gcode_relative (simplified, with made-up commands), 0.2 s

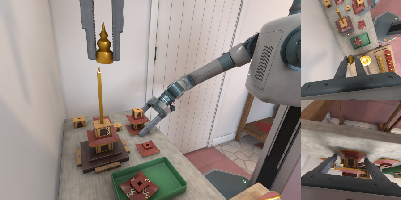R 602 123 19, 58 50 -64, -65 76 -1, 110. L 542 487 377, 0 1 -100, -88 -47 0, 26. Base. Camera 403 718 396, 22 -91 -35, -96 -26 6

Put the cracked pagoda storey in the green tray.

T1 G91 G1 X-7.2 Y-6.6 Z5.5
T2 G91 G1 X0.0 Y0.0 Z0.0 A0.0 B0.0 C0.0 S0.4
